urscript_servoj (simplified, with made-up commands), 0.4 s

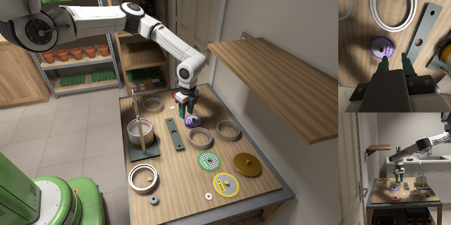R joints -31 84 113 88 -85 -67 16, 788 -115 88, -1 0 -100, -97 -25 1, 38. Torso joints 548. Base. Camera 467 -651 658, 30 68 -67, 91 -42 -2
servoj([-0.5406, 1.4658, 1.9763, 1.5434, -1.4777, -1.1669, 0.2766])
rq_move(151)
set_torso([0.548])
set_base([0.000, 0.000, 0.0000])

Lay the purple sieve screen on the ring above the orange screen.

servoj([-0.4794, 1.3958, 1.9586, 1.3242, -1.4822, -1.1550, 0.3753])
set_base([0.000, 0.000, 0.0003])
